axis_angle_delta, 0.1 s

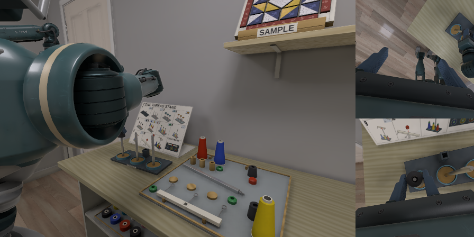R 560 31 964, 53 -17 -83, -32 -95 0, 34. L 494 308 1231, 0 0 -100, 0 -100 0, 110. Base. Camera -224 -430 1217, 96 20 -22, 20 -98 -1

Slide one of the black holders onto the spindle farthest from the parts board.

right position: 0.1 0.0 -4.0; rotation: 0.10 -0.85 0.51 0.1; gripper: 0.0
left position: 0.0 0.0 0.0
